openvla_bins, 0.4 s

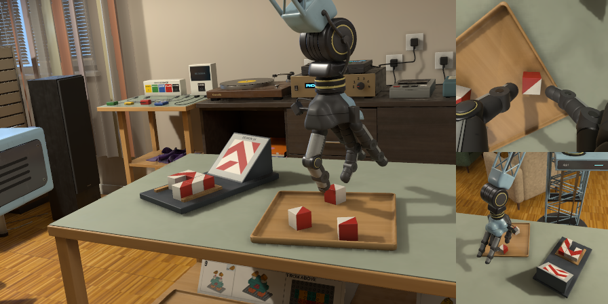R 221 50 1026, 11 96 26, 79 -24 56, 42, tips 0 -34 176, 30 123 159, 0 31 178, -30 119 162. Camera 380, -9 -97 -25

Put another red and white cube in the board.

130 142 132 128 128 128 71 128 128 128 128 128 128 128 128 128 128 128 128
